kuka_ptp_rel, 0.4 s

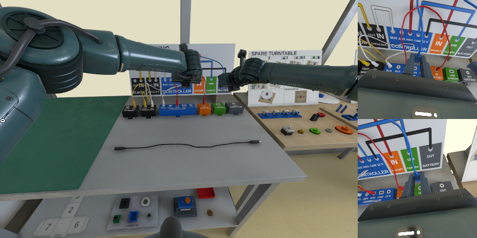R joints 111 43 -111 87 -124 44 59, 694 -242 153, 85 3 -52, 7 -100 5, 16. L joints 118 -7 -123 61 -105 52 76, 685 -58 171, 84 -1 -54, -6 -100 -7, 16. Torso joints 232. Base. Camera 116 -4 376, 81 -4 -59, -5 -100 0

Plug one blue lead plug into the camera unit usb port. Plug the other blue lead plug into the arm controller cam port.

R: PTP_REL {A1 -7.88, A2 -0.03, A3 0.33, A4 0.36, A5 -13.73, A6 -2.17, A7 12.48}
R: GRIP(0.0)
L: PTP_REL {A1 -10.29, A2 -0.75, A3 0.42, A4 -0.25, A5 -17.90, A6 1.88, A7 15.65}
L: GRIP(0.0)
SET_torso({t1 -1.2})
